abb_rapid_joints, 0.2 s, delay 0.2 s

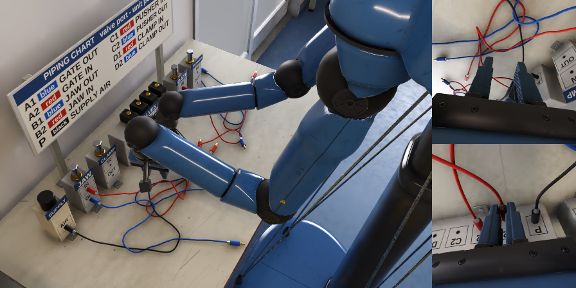R joints -35 28 55 -12 -67 39, 578 81 52, 34 0 -94, 0 100 0, 12. L joints 8 5 106 17 -107 -75, 472 207 143, 9 -27 -96, 95 30 0, 34. Torso joints 715. Base. Camera 42 733 1030, 29 -59 -76, -87 -49 4
T_ROB_R: MoveAbsJ [-35.2,28.4,54.7,-12.4,-66.8,38.5], vmax, fine, tool0;
T_ROB_R: g_MoveTo 11.9;
T_ROB_L: MoveAbsJ [7.9,4.6,106.0,16.9,-107.0,-74.8], vmax, fine, tool0;
T_ROB_L: g_MoveTo 34.2;
Set_torso [714.9];
Set_base [0.0,0.0,0.0];

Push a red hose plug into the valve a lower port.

T_ROB_R: MoveAbsJ [-34.9,29.1,53.4,-12.3,-66.2,38.4], vmax, fine, tool0;
T_ROB_R: g_MoveTo 7.0;
T_ROB_L: MoveAbsJ [7.9,4.6,106.0,16.9,-107.0,-74.7], vmax, fine, tool0;
Set_base [0.2,0.1,0.0];
